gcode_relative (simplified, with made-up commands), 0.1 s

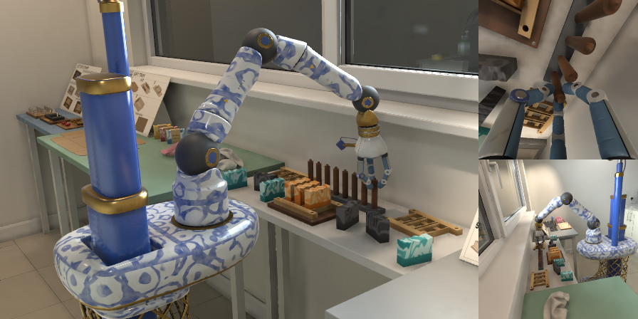R 573 -113 92, 14 -1 -99, 98 -12 14, 15, tips 0 -15 147, 14 8 147, -14 8 148. Base. Camera -615 -1195 627, 53 80 -27, 82 -57 -5

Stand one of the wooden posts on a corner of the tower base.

G91 G1 X0.0 Y0.0 Z0.0 A0.0 B0.0 C0.0 S1.8
M100 (thumb) 0.0 8.1 -5.6
M100 (index) -9.3 -5.2 -8.7
M100 (middle) 9.3 -5.3 -9.1
